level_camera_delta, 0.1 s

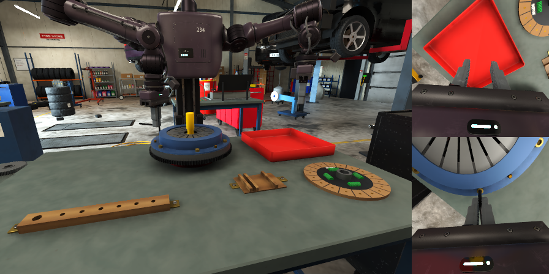R -183 165 714, -3 100 3, -39 2 -92, 5. L 350 90 739, 0 100 0, -45 0 -89, 37. Base. Camera 1135, 0 29 96, 100 1 0

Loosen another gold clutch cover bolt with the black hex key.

R500495500500500500495 L500500500
